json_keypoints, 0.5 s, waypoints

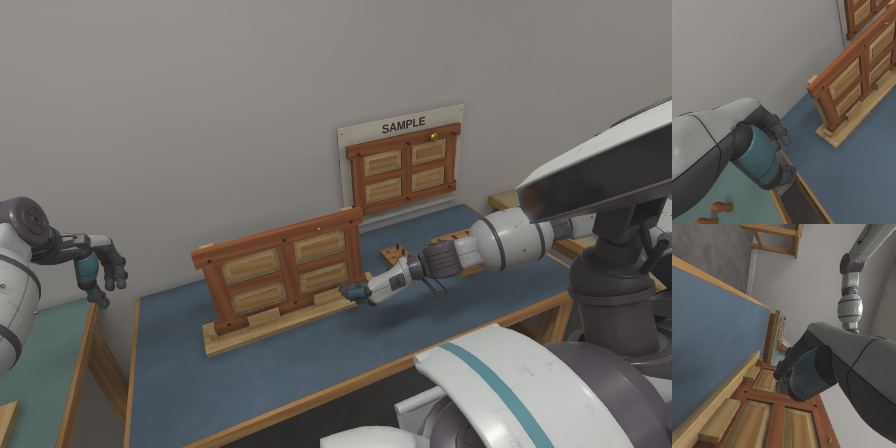R 673 96 953, 76 53 -38, -52 84 13, 0, tips 21 47 154, 33 63 155, 9 66 155. L 700 618 1135, 0 0 -100, -96 29 0, 37, tips 22 -29 153, 33 -86 155, 9 -86 155. Base. Camera -65 370 1610, 82 -28 -50, -37 -93 -9
{"right": {"points": [581.6, 32.5, 998.7, 677.9, 87.4, 951.7, 667.5, 104.2, 954.2], "thumb": [21.2, 47.1, 153.5], "index": [33.4, 63.3, 155.1], "middle": [9.1, 66.4, 154.9]}, "left": {"points": [699.9, 617.9, 1254.6, 672.5, 626.7, 1134.7, 726.7, 610.0, 1134.6], "thumb": [21.9, -29.0, 153.2], "index": [33.4, -86.1, 154.5], "middle": [8.8, -86.2, 154.8]}, "base": [0.0, 0.0, 0.000]}

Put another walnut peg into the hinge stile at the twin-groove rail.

{"right": {"points": [667.5, 110.6, 880.4, 753.5, 194.2, 869.3, 738.4, 206.9, 866.0], "thumb": [21.4, 51.1, 152.5], "index": [32.7, 60.9, 154.3], "middle": [8.9, 64.1, 154.0]}, "left": {"points": [700.1, 618.2, 1254.8, 672.6, 626.9, 1134.9, 727.1, 610.2, 1134.7], "thumb": [21.7, -28.5, 153.2], "index": [33.2, -86.7, 154.6], "middle": [8.8, -86.2, 154.7]}, "base": [0.1, 0.1, 0.000]}
